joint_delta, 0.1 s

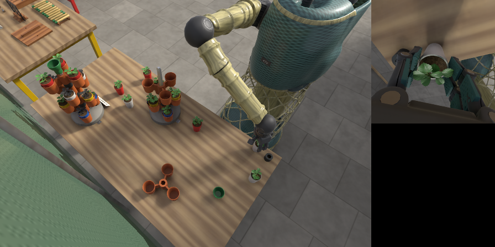R joints 109 -6 59 110 110 47 124, 447 264 73, -16 8 -98, -40 -92 -1, 52. Torso joints 580. Base. Camera 1063 400 1129, -32 -39 -86, -78 63 0

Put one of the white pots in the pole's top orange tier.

R508505509504509508497499 B500500500
